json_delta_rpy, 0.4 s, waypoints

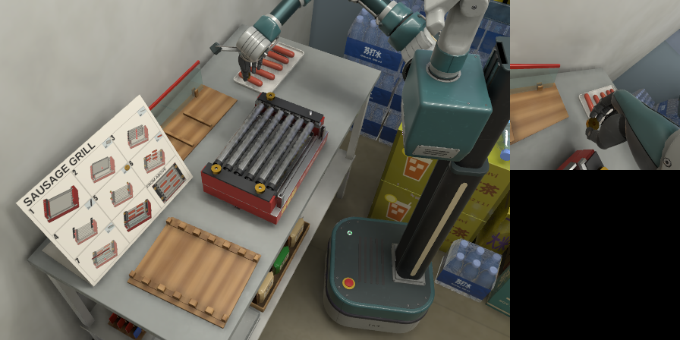R 561 -209 162, 2 0 -100, 19 -98 0, 18, tips 16 31 124, 21 64 125, 4 65 125, -12 59 122, -28 61 109. Base. Camera 382 955 1196, 8 -61 -79, -99 -13 1

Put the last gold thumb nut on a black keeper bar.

{"arm": {"position": {"x": -109.4, "y": 48.8, "z": 5.6}, "rotation": {"roll": 0.1, "pitch": 0.7, "yaw": 1.4}, "grip": 0.04, "thumb": {"thumb_x": 1.1, "thumb_y": 18.0, "thumb_z": -6.0}, "index": {"index_x": -0.5, "index_y": -10.5, "index_z": -3.5}, "middle": {"middle_x": 0.5, "middle_y": -7.8, "middle_z": -2.8}, "ring": {"ring_x": 0.0, "ring_y": -0.4, "ring_z": 0.0}, "little": {"little_x": 0.1, "little_y": 0.3, "little_z": 0.0}}}
